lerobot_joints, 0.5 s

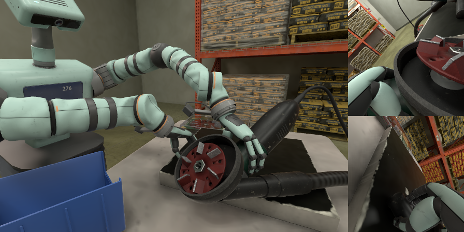R joints 102 27 -78 80 72 -51 29, 621 125 800, 31 -1 -95, 38 92 12, 23, tips 14 25 103, 18 61 106, 3 60 106. L joints 123 39 -120 59 121 -31 34, 770 99 844, 8 -6 -100, -94 32 -9, 55, tips 2 -6 103, 22 -73 106, 6 -76 106. Torso joints 112. Camera 857 -287 1066, -54 79 -27, 83 56 -3
{"right_j1.pos": 101.6, "right_j2.pos": 26.6, "right_j3.pos": -78.0, "right_j4.pos": 80.1, "right_j5.pos": 72.4, "right_j6.pos": -51.0, "right_j7.pos": 28.6, "right_grip.pos": 29, "right_thumb_x.pos": 14.0, "right_thumb_y.pos": 24.9, "right_thumb_z.pos": 103.5, "right_index_x.pos": 17.7, "right_index_y.pos": 60.8, "right_index_z.pos": 105.8, "right_middle_x.pos": 2.6, "right_middle_y.pos": 60.4, "right_middle_z.pos": 105.9, "left_j1.pos": 122.6, "left_j2.pos": 39.4, "left_j3.pos": -120.2, "left_j4.pos": 59.3, "left_j5.pos": 120.6, "left_j6.pos": -31.1, "left_j7.pos": 33.5, "left_grip.pos": 69, "left_thumb_x.pos": 1.6, "left_thumb_y.pos": -6.3, "left_thumb_z.pos": 103.1, "left_index_x.pos": 21.9, "left_index_y.pos": -73.1, "left_index_z.pos": 105.5, "left_middle_x.pos": 5.7, "left_middle_y.pos": -75.5, "left_middle_z.pos": 105.7, "t1.pos": 112.1}

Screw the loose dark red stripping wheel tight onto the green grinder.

{"right_j1.pos": 101.4, "right_j2.pos": 26.8, "right_j3.pos": -78.0, "right_j4.pos": 80.4, "right_j5.pos": 72.3, "right_j6.pos": -50.8, "right_j7.pos": 28.4, "right_grip.pos": 10, "right_thumb_x.pos": 17.3, "right_thumb_y.pos": 60.9, "right_thumb_z.pos": 83.6, "right_index_x.pos": 16.5, "right_index_y.pos": 29.1, "right_index_z.pos": 92.3, "right_middle_x.pos": 4.0, "right_middle_y.pos": 41.1, "right_middle_z.pos": 98.0, "left_j1.pos": 122.3, "left_j2.pos": 39.3, "left_j3.pos": -121.5, "left_j4.pos": 59.1, "left_j5.pos": 119.6, "left_j6.pos": -30.5, "left_j7.pos": 35.6, "left_grip.pos": 51, "left_thumb_x.pos": 15.1, "left_thumb_y.pos": -52.9, "left_thumb_z.pos": 88.8, "left_index_x.pos": 16.9, "left_index_y.pos": -43.9, "left_index_z.pos": 99.6, "left_middle_x.pos": 3.6, "left_middle_y.pos": -57.3, "left_middle_z.pos": 101.8, "t1.pos": 112.5}
